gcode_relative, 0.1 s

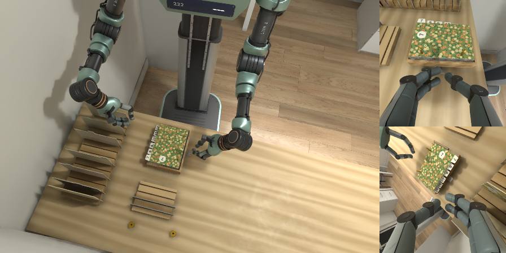R 422 -226 185, -4 52 -85, 51 -72 -47, 8, tips 0 -13 145, 12 12 147, -12 12 146. L 463 67 86, -6 -61 -79, -100 10 0, 7, tips 0 12 145, 12 -11 147, -12 -11 146. Base. Camera 913 40 1245, -43 -2 -90, -14 99 5

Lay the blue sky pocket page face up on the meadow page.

T1 G91 G1 X-4.5 Y-10.3 Z-0.9 A-2.4 B-1.1 C4.7 S8.0
